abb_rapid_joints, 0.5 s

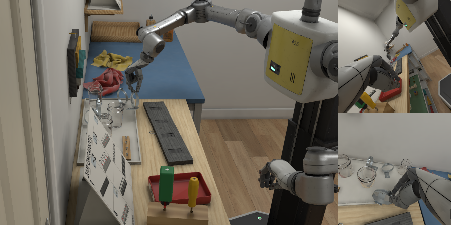R joints 15 87 -29 99 -115 56 -107, 521 -515 141, -1 28 -96, 69 -69 -21, 0, tips 17 41 134, 18 64 135, 7 49 68, -11 47 60. L joints 8 79 -14 104 143 -75 -87, 431 371 193, -3 -47 -88, 6 88 -47, 0, tips 18 -47 135, 25 -62 136, 7 -55 136, -11 -55 131. Torso joints 817. Camera 1207 1177 968, -41 -79 -46, -90 43 6
T_ROB_R: MoveAbsJ [14.6,87.5,-28.9,99.4,-115.1,56.2,-106.5], vmax, fine, tool0;
T_ROB_R: g_MoveTo 0.0;
T_ROB_R: Set_thumb [17.0,41.2,133.8];
T_ROB_R: Set_index [17.9,64.1,135.2];
T_ROB_R: Set_middle [7.0,48.5,67.8];
T_ROB_R: Set_ring [-10.7,46.7,60.3];
T_ROB_L: MoveAbsJ [7.7,78.5,-13.7,104.1,142.8,-74.7,-86.7], vmax, fine, tool0;
T_ROB_L: g_MoveTo 0.0;
T_ROB_L: Set_thumb [17.8,-46.5,134.8];
T_ROB_L: Set_index [24.9,-62.1,135.9];
T_ROB_L: Set_middle [6.6,-55.2,135.7];
T_ROB_L: Set_ring [-11.4,-55.1,131.2];
Set_torso [817.0];

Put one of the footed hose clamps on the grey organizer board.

T_ROB_R: MoveAbsJ [14.2,86.1,-26.3,99.7,-110.3,64.7,-88.7], vmax, fine, tool0;
T_ROB_R: Set_thumb [21.0,68.2,121.8];
T_ROB_R: Set_index [21.9,36.0,122.1];
T_ROB_R: Set_middle [7.0,48.6,67.6];
T_ROB_R: Set_ring [-10.6,46.7,60.3];
T_ROB_L: MoveAbsJ [7.7,78.6,-13.6,104.1,142.9,-74.7,-86.7], vmax, fine, tool0;
T_ROB_L: g_MoveTo 0.2;
T_ROB_L: Set_thumb [18.7,-59.1,129.8];
T_ROB_L: Set_index [23.0,-51.6,133.2];
T_ROB_L: Set_middle [6.7,-50.9,133.6];
